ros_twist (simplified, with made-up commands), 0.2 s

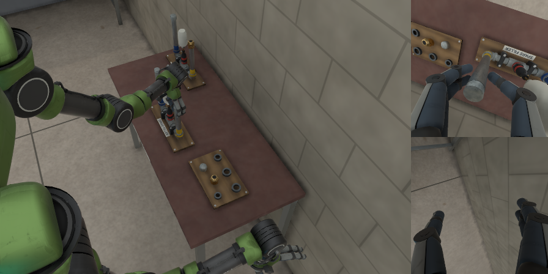R 582 -236 1008, 55 -11 -83, 82 -13 56, 126, tips 0 -75 146, 12 74 147, -12 74 147. L 557 544 958, 4 -19 -98, -21 96 -19, 27, tips 0 24 144, 12 -20 146, -12 -20 146. Base. Camera 214 -511 2129, 26 58 -78, 90 -43 -1

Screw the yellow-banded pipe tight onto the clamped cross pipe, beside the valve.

right_twist: {linear: {x: 0.000, y: 0.000, z: 0.000}, angular: {x: 0.00, y: 0.00, z: 0.00}}
right_gripper: {position: 0.126}
right_thumb: {thumb_x: 0.000, thumb_y: 0.000, thumb_z: 0.000}
right_index: {index_x: 0.000, index_y: 0.000, index_z: 0.000}
right_middle: {middle_x: 0.000, middle_y: 0.000, middle_z: 0.000}
left_twist: {linear: {x: 0.000, y: 0.000, z: 0.000}, angular: {x: 0.03, y: 0.00, z: 2.15}}
left_gripper: {position: 0.027}
left_thumb: {thumb_x: 0.000, thumb_y: 0.000, thumb_z: 0.000}
left_index: {index_x: 0.000, index_y: -0.010, index_z: 0.001}
left_middle: {middle_x: 0.000, middle_y: -0.010, middle_z: 0.000}
cmd_vel: {linear: {x: 0.000, y: 0.000}, angular: {z: 0.00}}
